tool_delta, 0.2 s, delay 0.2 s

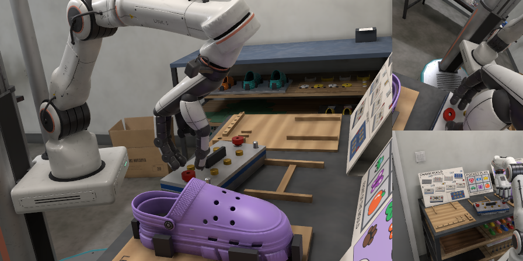R -55 332 814, 5 100 -5, -82 7 57, 34, tips 21 39 176, 34 94 178, 9 95 178, -14 57 91, -31 56 84. Base. Camera 1224, -4 31 95, 99 11 0

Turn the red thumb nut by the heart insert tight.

R464501486503501450501t500500500i500501500r500500501l501499501 B500500500
